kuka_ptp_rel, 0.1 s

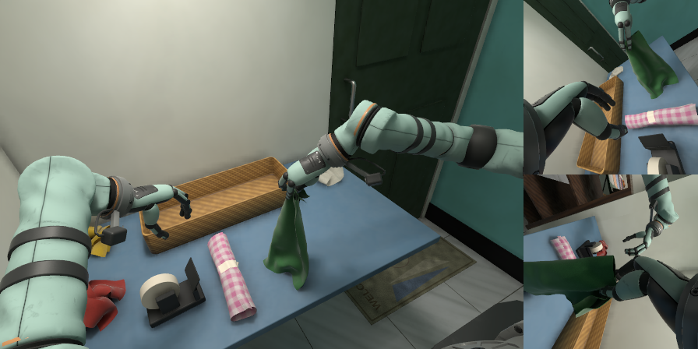R joints 87 15 -51 93 74 -78 12, 500 179 1014, 50 10 -86, 0 99 12, 0, tips 14 36 105, 20 44 106, 2 38 105. L joints 45 85 -16 80 151 -92 -27, 519 415 1021, 8 -15 -99, -49 85 -17, 39, tips 13 -13 104, 18 -65 105, 3 -66 105. Torso joints 197. Base. Camera 98 397 1370, 77 -30 -56, -42 -91 -8

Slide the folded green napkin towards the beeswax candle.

R: PTP_REL {A1 -1.29, A2 1.20, A3 0.33, A4 1.60, A5 -0.46, A6 0.76, A7 -0.25}
R: GRIP(0.5)
L: GRIP(39.3)
